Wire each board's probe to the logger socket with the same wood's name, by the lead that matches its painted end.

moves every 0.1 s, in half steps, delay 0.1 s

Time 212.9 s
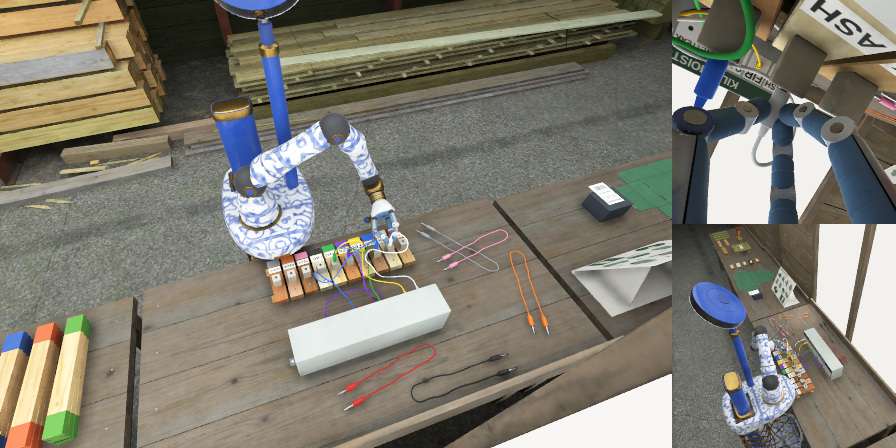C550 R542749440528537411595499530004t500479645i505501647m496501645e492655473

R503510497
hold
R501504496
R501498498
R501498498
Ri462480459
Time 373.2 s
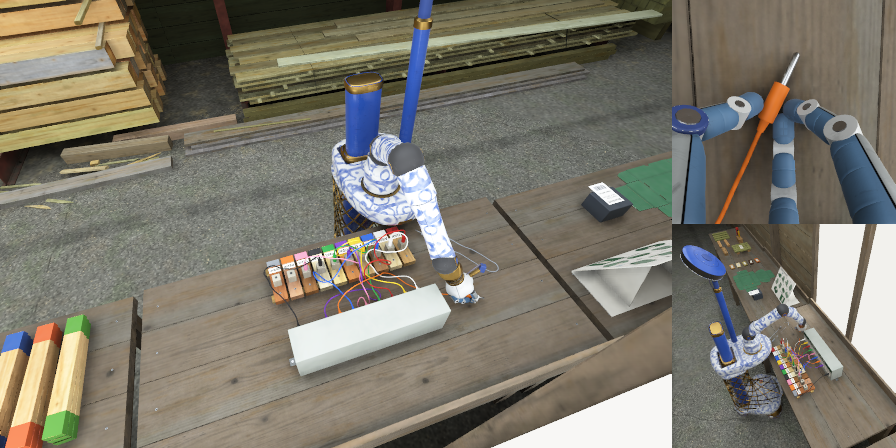C550 R605769389550587496484505401010t500473647i509503649m497501646e541652431

Rt500503499i493498497m501500500
Rt500509496i484493491m509495494
Rt500516492i475488483m517490487
Rt500521490i471485477m522487481
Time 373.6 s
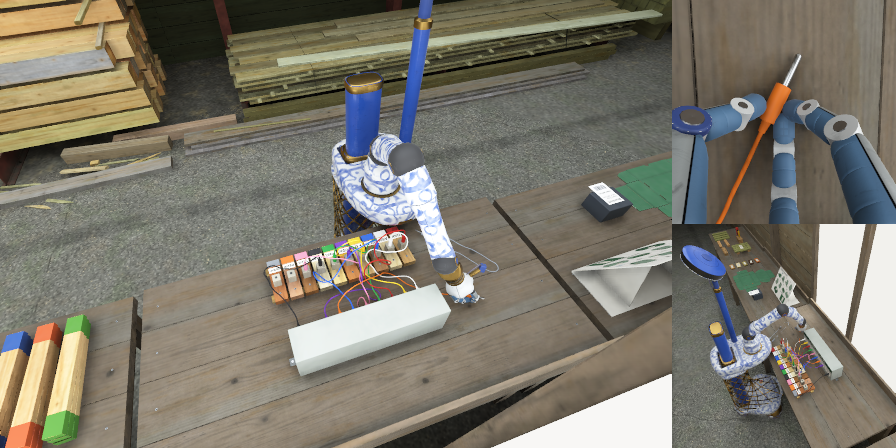C550 R605769389550587497484505401008t500476646i508502648m498501646e541652431

Rt500519491i471487478m522488482
hold
Rt500518492
R500500500
R495478503
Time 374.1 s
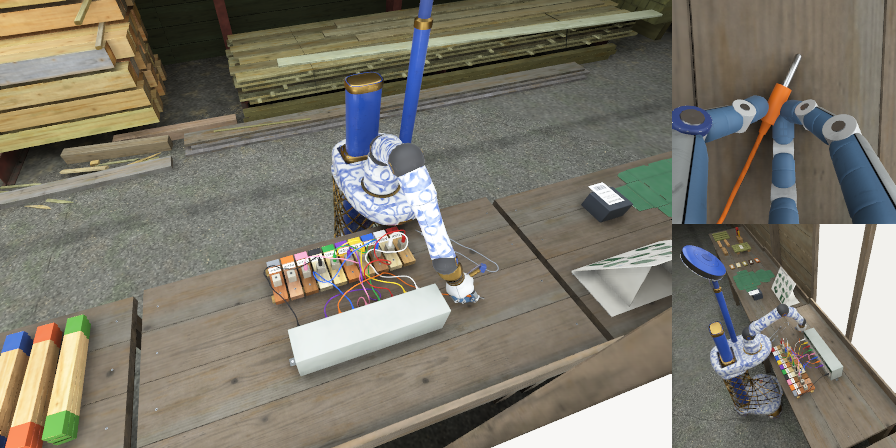C550 R605770389550587496484505401006t500477646i507501648m498501645e541652431

R486450511502504499500
R472424531509518490500t500512495i478491485m516491489
R459416552518532481500t500513495i477490485
R449422566524540476500t500515494i475489482m519490486
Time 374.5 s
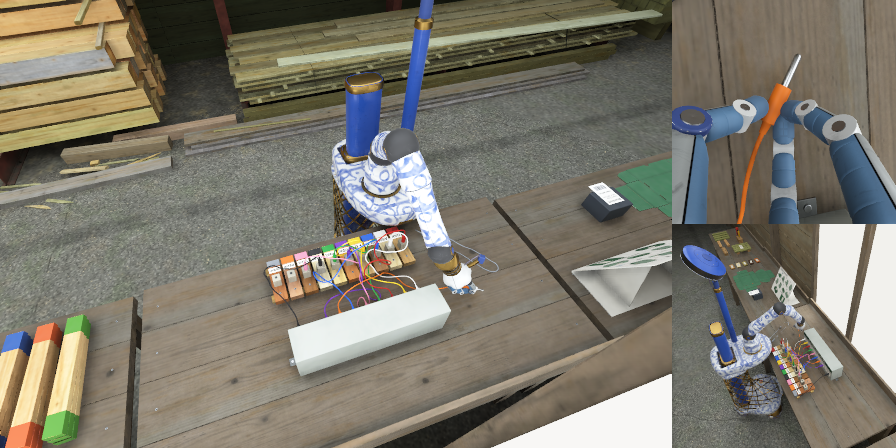C550 R601758394554584495475511404006t500477646i507501648m498501645e537645437

R445434571528542475500t500517492i473488480m521488483
R439440563530542476500t500518492i472487479m522488482
R435442549532542476500
R431444534535540475500
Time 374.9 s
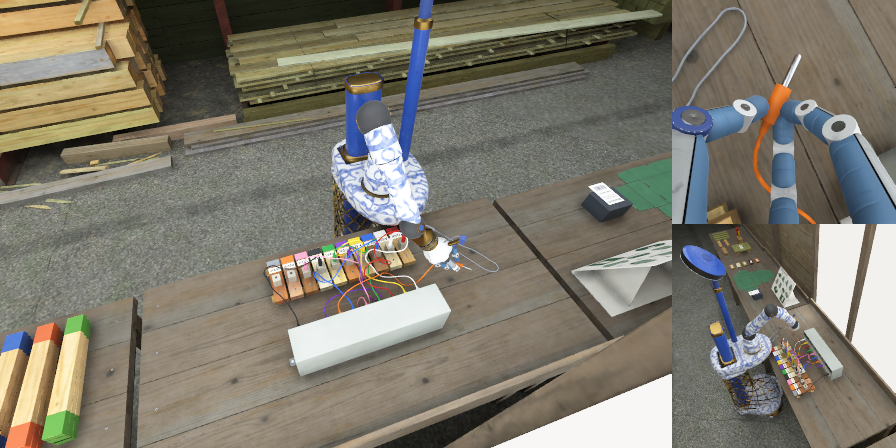C550 R588743408566575492450535421006t500477646i507501648m498501645e520633452

R427444522537540476500
R422448510538540478500
R418450500537540480500
R414458493537540480500e478494531
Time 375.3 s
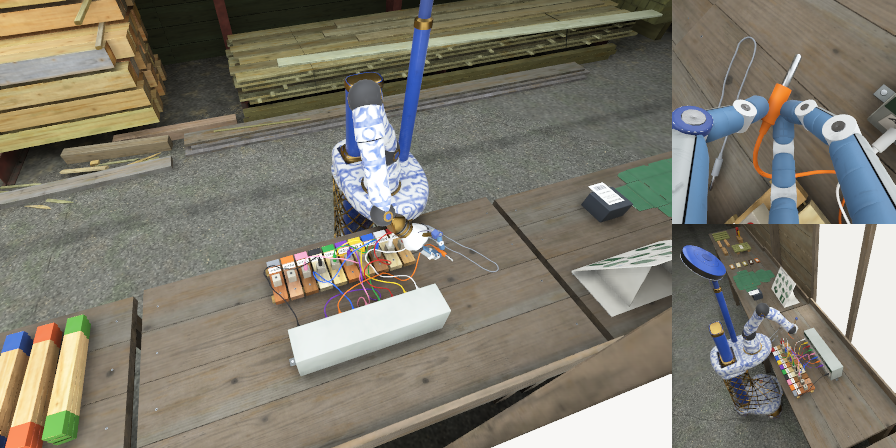C550 R572731411575566489438562452006t500477646i507501648m498501645e514626465

R410466487540538479500
R404474477540538479500
R402480470539538482500
R399488467539538482500
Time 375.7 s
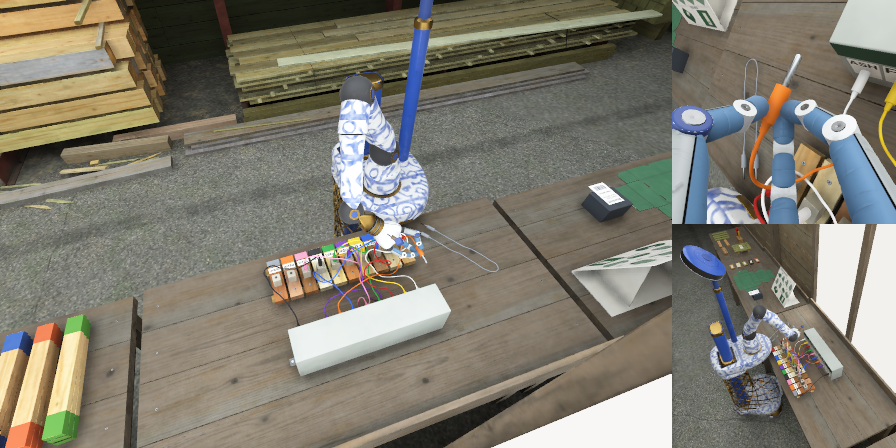C550 R552723407580558484440580491006t500477646i507501648m498501645e509625470

R396492462539538482500
R391494459539538482500
R391496459536536484500
R391496459534534485500
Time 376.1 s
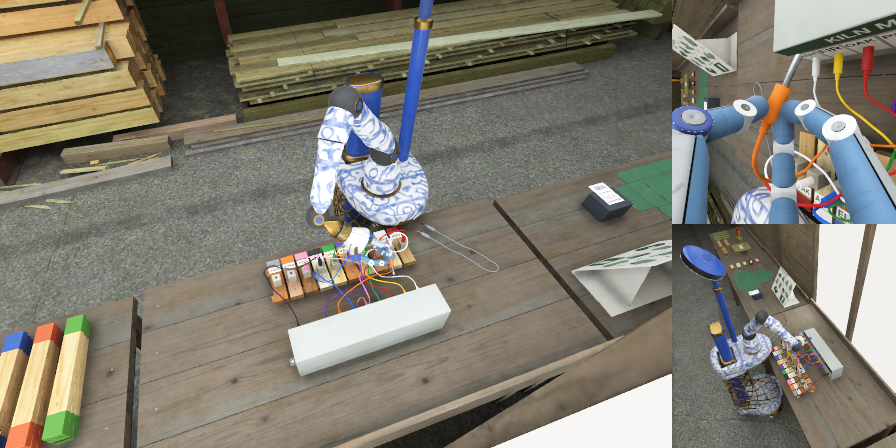C550 R528721399582553477455584531006t500477646i507501648m498501645e501630467

R392496457531532486500e455540484
R392496457529532486500
R389494458527532485500
R390494456527530487500
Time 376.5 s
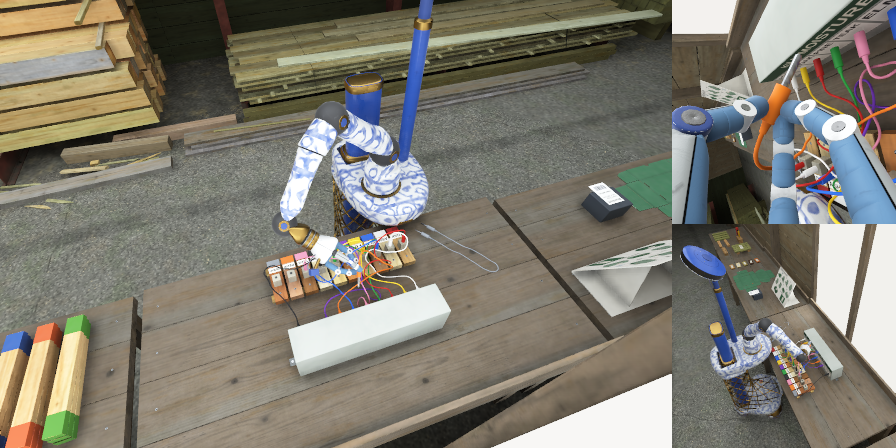C550 R504720389581550470475576559006t500477646i507501648m498501645e491639463

R392494457526530489500
R391494461527532487500
R391494467526534485500
R394492476528538483500
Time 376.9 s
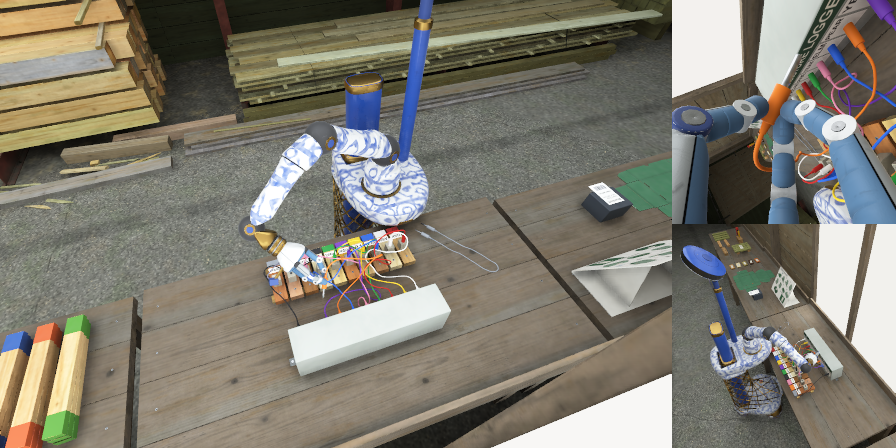C550 R480719380578550463497563578006t500477646i507501648m498501645e482651457

R403492489531542482500
R424490510531544482500
R445488531529544480500
R469486553527546479500
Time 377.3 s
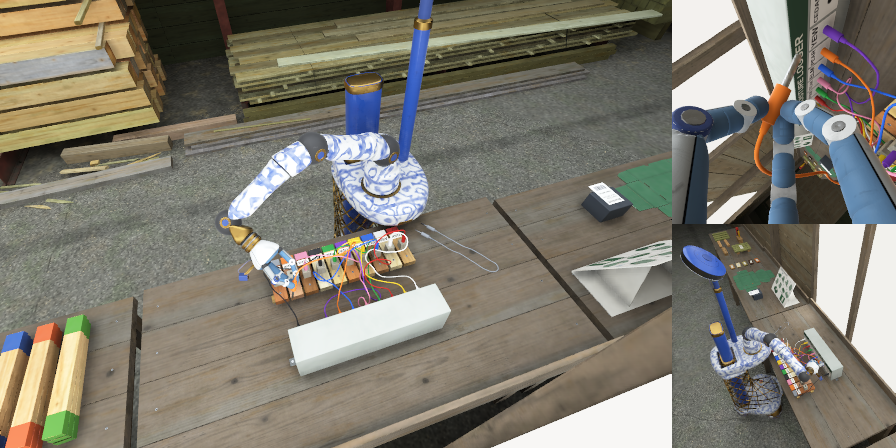C550 R460717380572550451530541586006t500477646i507501648m498501645e476660457

R485486571527546479500
R493486579527546479500
R493490579525546478500
R492496581522546477500
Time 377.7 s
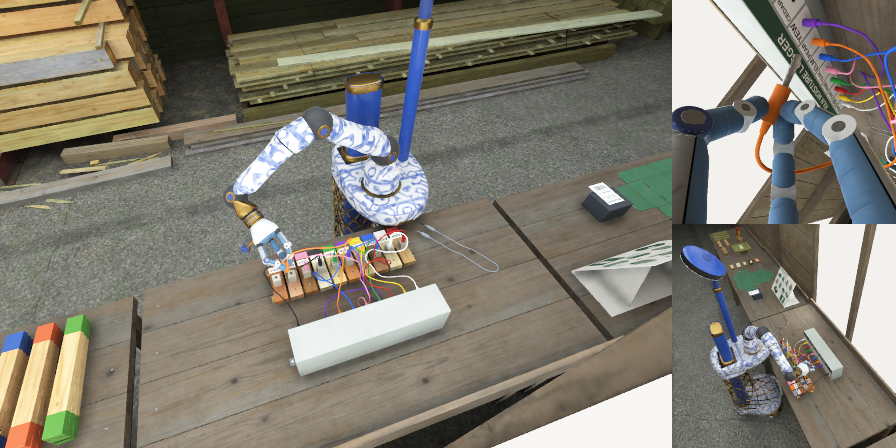C550 R456714397558550436568513572006t500477646i507501648m498501645e482643471

R495510580517544480500
R496552561512528487500
R497588539t500515493i475489482m519489485e467526507
R496596520t500513494i477490484m517491487
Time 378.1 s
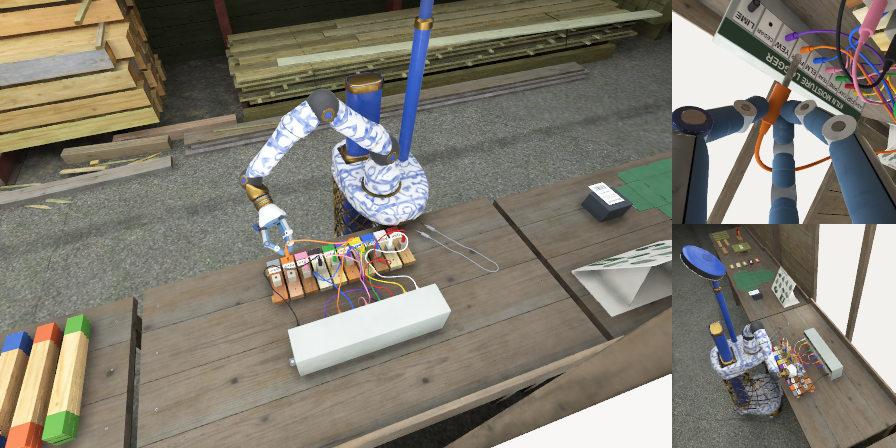C550 R455722410548550428583500556006t500477646i507501648m498501645e484638476

R499580510t500515493i475489482m519490485
R501558502t500517492i473488480m521488483
R502540501t500515493i475489482m519489485
R499520502t500512495i478491486m516491489
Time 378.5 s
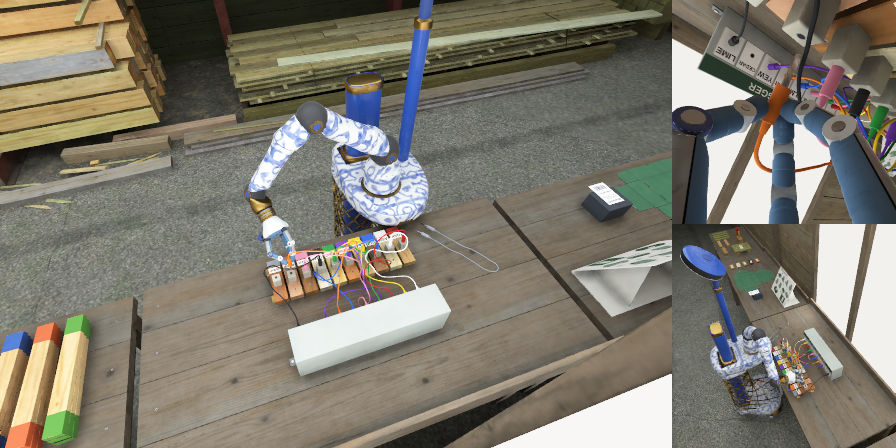C550 R454738411549550429583500556006t500477646i507501648m498501645e476646475

R499506502
R500500500
hold
hold
R499500496
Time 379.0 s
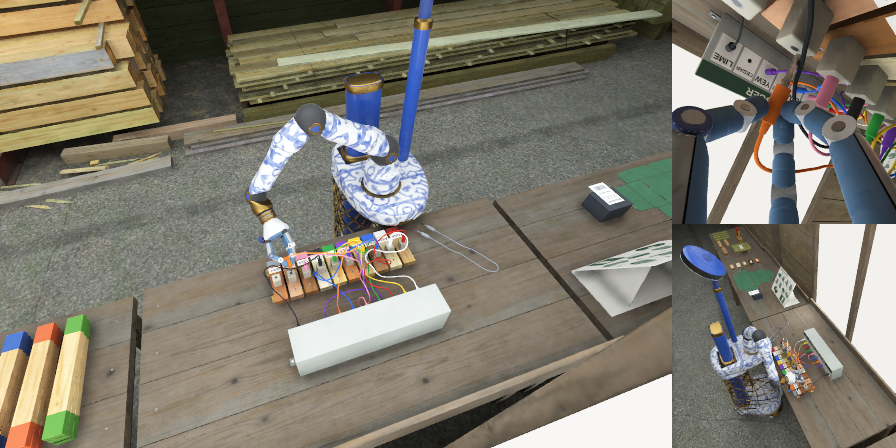C550 R454739412549551429583500556006t500477646i507501648m497501646e475648475

R498502493
R498500493498500499500
R499498496
R501504498
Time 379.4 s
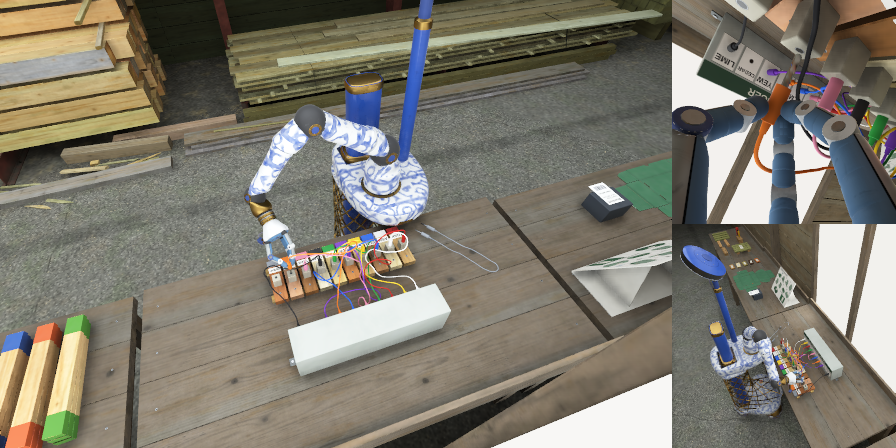C550 R454740410549550429583500556006t500477646i507501648m497501646e475648474

R501510498
R501510498
R500508500
hold
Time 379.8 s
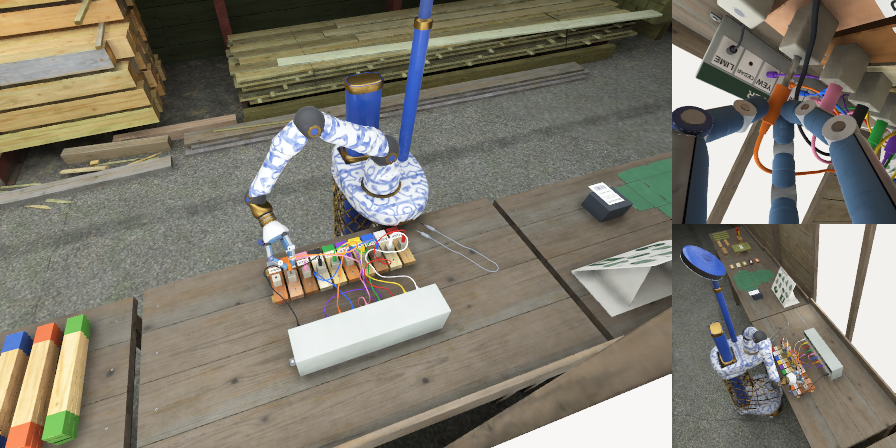C550 R454741410549550428583500556006t500477646i507501648m497501646e474649474

hold
hold
R500508500t500519491i471486477m523487481
R500518500t500522489i468484473m526485477
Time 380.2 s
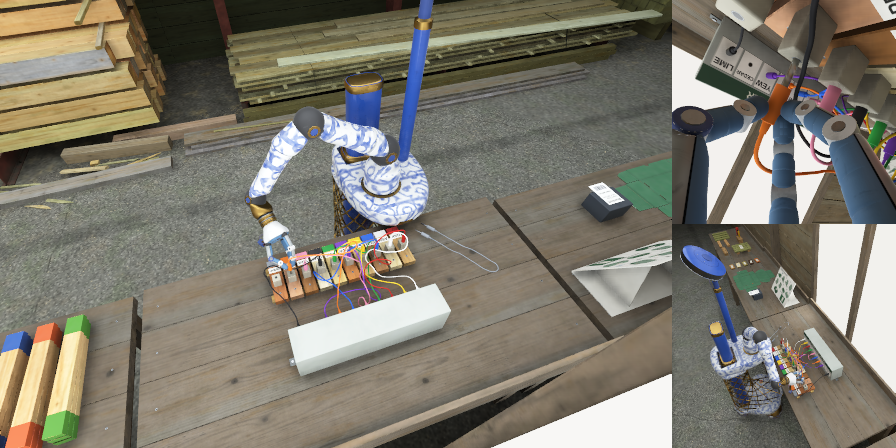C550 R454742410549550428583500556006t500477646i507501648m497501646e474650474

R500520500i467484472m527485476
R500520500t500523488i466484470m528484474
R500520500t500526485i463482465m531483469
R500520500t500529483i461481460m534481464
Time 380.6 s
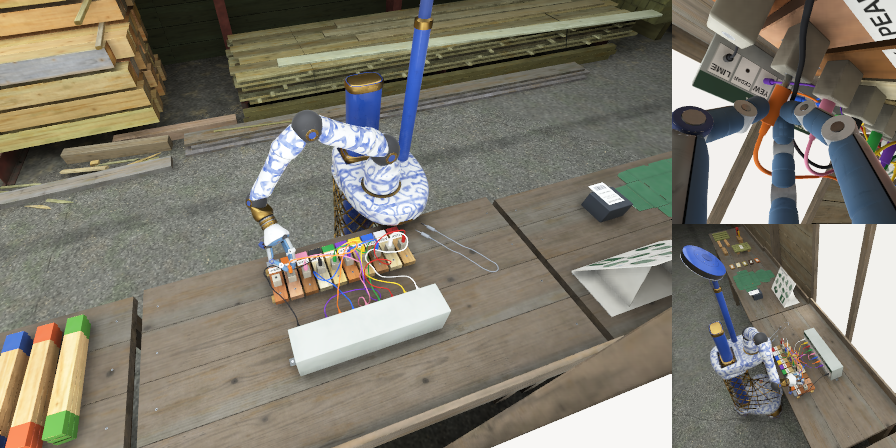C550 R454746410549550428583500556005t500478645i507501648m497501645e472652473

R502522499t500530482i460480458m535480462
R502520499
R502514501
hold
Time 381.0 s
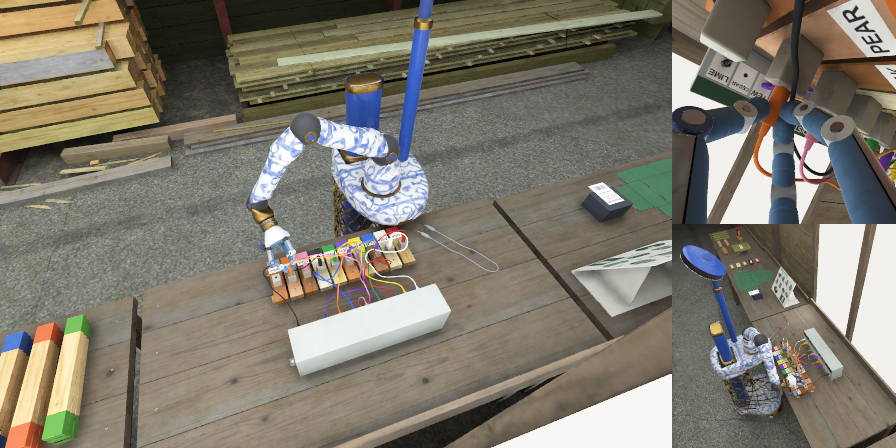C550 R454748410549550428583500556004t500478645i506501647m497501645e471654473

hold
R501510498
hold
R502504499
R502498499
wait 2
